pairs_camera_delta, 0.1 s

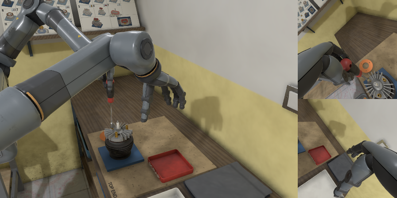R 28 29 682, 1 90 44, 68 -33 66, 96, tips 17 -13 122, 29 106 123, 6 107 125, -18 107 121. L -165 -53 1014, 1 90 43, 32 40 -86, 23, tips 16 -27 123, 26 -70 125, 6 -62 123, -13 -42 57. Base. Camera 738, -2 -90 -43

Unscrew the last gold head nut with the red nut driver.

R: position x=+0 y=+0 z=-1 thumb thumb_x=+0 thumb_y=+0 thumb_z=+0 index index_x=+0 index_y=+0 index_z=+0 middle middle_x=+0 middle_y=+0 middle_z=+0 ring ring_x=+0 ring_y=+0 ring_z=+0 | L: position x=+0 y=+0 z=-1 rotation rx=+0.1 ry=+0.1 rz=+0.0 grip=-14 thumb thumb_x=+1 thumb_y=-5 thumb_z=-1 index index_x=-1 index_y=+4 index_z=+0 middle middle_x=+0 middle_y=+1 middle_z=+0 ring ring_x=+0 ring_y=+1 ring_z=+1 | base forward=+0 left=+0 turn_left=+0.0
